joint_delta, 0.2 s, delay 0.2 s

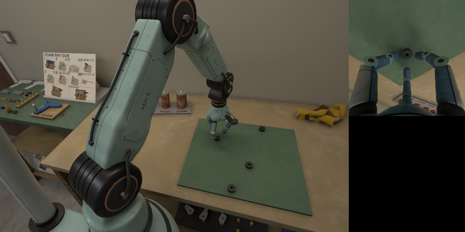R joints 23 32 106 3 36 -134, 439 -190 60, 0 -1 -100, -32 95 -1, 42, tips 0 -29 147, 25 15 147, -25 15 147. Torso joints 300. Base. Camera -204 -253 664, 73 29 -62, 30 -95 -9

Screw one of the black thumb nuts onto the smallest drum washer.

R499535501503464498501t500500500i500500500m500500500 B500500500
